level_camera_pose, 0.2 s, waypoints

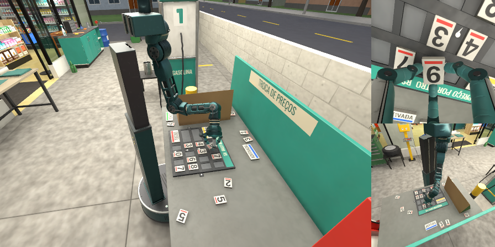R 153 769 791, 0 100 1, 4 -1 100, 43, tips 0 -30 152, 27 16 152, -25 14 152. Base. Camera 819, -1 60 80, 100 2 0
R538692448500600501504499600043t500500500i500500500m500500500 B500500500

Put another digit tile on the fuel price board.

R526695431500600500534500594028t500506498i493496498m507497498
